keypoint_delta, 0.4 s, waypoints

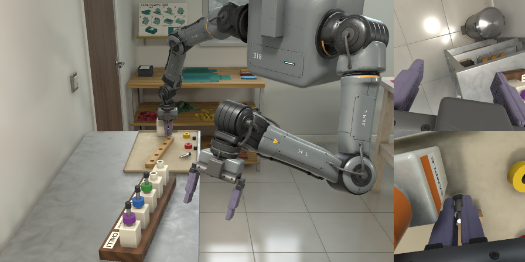R -149 749 1912, 0 100 0, 100 0 -2, 11. L 23 498 809, -27 94 -20, -89 -17 42, 94. Camera 1640, 0 36 93, 100 1 0

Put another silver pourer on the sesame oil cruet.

R500455482511500495489500500 L500500500
